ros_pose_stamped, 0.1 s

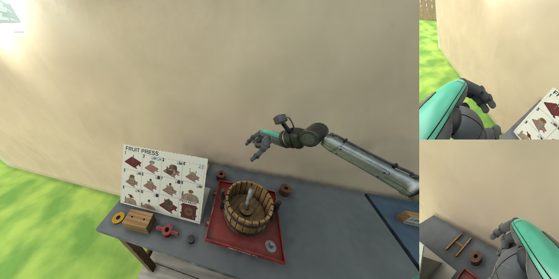R 514 -196 315, 6 58 -81, 100 -7 2, 53, tips 15 0 124, 15 93 126, 7 44 74, -10 40 66, -21 39 60. L 286 523 350, 58 -49 -65, -64 -77 1, 28, tips 15 -25 124, 24 -68 126, 6 -68 125, -10 -40 66, -22 -39 59. Base. Camera 93 -6 676, 81 -5 -58, -6 -100 0
right_pose: {position: {x: 0.5136, y: -0.1964, z: 0.3151}, orientation: {x: -0.693, y: -0.652, z: -0.232, w: 0.202}}
right_gripper: {position: 0.0532}
right_thumb: {thumb_x: 0.0147, thumb_y: 0.0005, thumb_z: 0.1243}
right_index: {index_x: 0.0146, index_y: 0.0933, index_z: 0.1256}
right_middle: {middle_x: 0.0067, middle_y: 0.0440, middle_z: 0.0739}
right_ring: {ring_x: -0.0098, ring_y: 0.0399, ring_z: 0.0659}
right_little: {little_x: -0.0214, little_y: 0.0391, little_z: 0.0597}
left_pose: {position: {x: 0.2856, y: 0.5228, z: 0.3496}, orientation: {x: 0.855, y: -0.305, z: 0.393, w: 0.147}}
left_gripper: {position: 0.0276}
left_thumb: {thumb_x: 0.0150, thumb_y: -0.0254, thumb_z: 0.1243}
left_index: {index_x: 0.0237, index_y: -0.0682, index_z: 0.1256}
left_middle: {middle_x: 0.0062, middle_y: -0.0678, middle_z: 0.1251}
left_ring: {ring_x: -0.0100, ring_y: -0.0404, ring_z: 0.0663}
left_little: {little_x: -0.0216, little_y: -0.0390, little_z: 0.0594}
base: {forward: 0.0000, left: 0.0000, turn_left: 0.000}

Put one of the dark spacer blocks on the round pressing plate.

right_pose: {position: {x: 0.5119, y: -0.2509, z: 0.2923}, orientation: {x: -0.713, y: -0.620, z: -0.255, w: 0.207}}
right_gripper: {position: 0.0533}
right_thumb: {thumb_x: 0.0147, thumb_y: 0.0002, thumb_z: 0.1243}
right_index: {index_x: 0.0144, index_y: 0.0933, index_z: 0.1256}
right_middle: {middle_x: 0.0067, middle_y: 0.0440, middle_z: 0.0740}
right_little: {little_x: -0.0212, little_y: 0.0392, little_z: 0.0596}
left_pose: {position: {x: 0.2858, y: 0.5230, z: 0.3495}, orientation: {x: 0.855, y: -0.305, z: 0.392, w: 0.146}}
left_gripper: {position: 0.0281}
left_thumb: {thumb_x: 0.0144, thumb_y: -0.0248, thumb_z: 0.1245}
left_index: {index_x: 0.0237, index_y: -0.0681, index_z: 0.1256}
left_middle: {middle_x: 0.0055, middle_y: -0.0677, middle_z: 0.1248}
left_ring: {ring_x: -0.0101, ring_y: -0.0403, ring_z: 0.0656}
left_little: {little_x: -0.0207, little_y: -0.0391, little_z: 0.0587}
base: {forward: 0.0001, left: 0.0000, turn_left: 0.000}
